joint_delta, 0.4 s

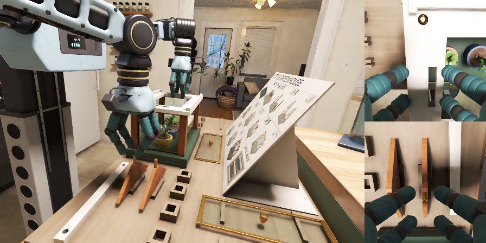R joints 97 63 -110 118 -93 77 55, 416 -244 110, 0 0 -100, -100 1 0, 18, tips 19 -18 131, 19 17 131, -19 17 131, -19 -17 131. L joints 100 39 -100 111 -83 83 -20, 428 109 176, -1 -2 -100, 0 -100 2, 32, tips 19 24 130, 19 -24 131, -19 -24 130, -19 24 130. Torso joints 723. Base. Camera 591 -596 295, -19 93 -30, 97 22 7

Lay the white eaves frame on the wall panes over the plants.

R445480476471451443505498t500503500i500498501m500498500r500502500 L499503500500500498497505t500504500i500497500m500497500r500504500 B500500500
